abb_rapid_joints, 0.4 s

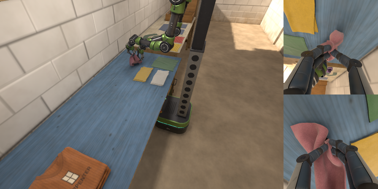R joints -27 6 70 -37 -53 -115, 505 -63 871, 0 0 -100, -93 36 0, 0, tips 0 -14 145, 12 3 147, -12 2 147. L joints -10 3 92 11 -52 -161, 546 69 990, 0 -39 -92, 100 6 -2, 0, tips 0 9 145, 12 -7 147, -12 -7 147. Torso joints 836. Base. Camera -127 1414 1725, 29 -69 -67, -93 -37 -2
T_ROB_R: MoveAbsJ [-27.1,6.1,70.5,-36.8,-53.3,-115.1], vmax, fine, tool0;
T_ROB_R: g_MoveTo 0.2;
T_ROB_R: Set_thumb [0.0,-14.5,144.6];
T_ROB_R: Set_index [11.5,3.3,147.0];
T_ROB_R: Set_middle [-11.5,2.2,146.8];
T_ROB_L: MoveAbsJ [-9.9,2.6,92.2,10.7,-51.9,-161.1], vmax, fine, tool0;
T_ROB_L: g_MoveTo 0.0;
T_ROB_L: Set_thumb [0.0,8.7,144.7];
T_ROB_L: Set_index [11.5,-7.4,146.5];
T_ROB_L: Set_middle [-11.5,-7.0,147.1];
Set_torso [836.2];
Set_base [0.0,0.0,0.0];

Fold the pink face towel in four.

T_ROB_R: MoveAbsJ [-23.8,1.7,86.7,-29.8,-56.3,-131.8], vmax, fine, tool0;
T_ROB_R: g_MoveTo 0.0;
T_ROB_R: Set_thumb [0.0,-4.3,140.9];
T_ROB_R: Set_index [11.5,-5.6,142.7];
T_ROB_R: Set_middle [-11.5,-6.3,142.7];
T_ROB_L: MoveAbsJ [-11.5,0.9,99.4,2.4,-56.1,-160.1], vmax, fine, tool0;
T_ROB_L: Set_thumb [0.0,-0.1,141.0];
T_ROB_L: Set_index [11.5,1.2,143.3];
T_ROB_L: Set_middle [-11.5,1.5,143.4];
Set_base [0.0,0.1,0.0];
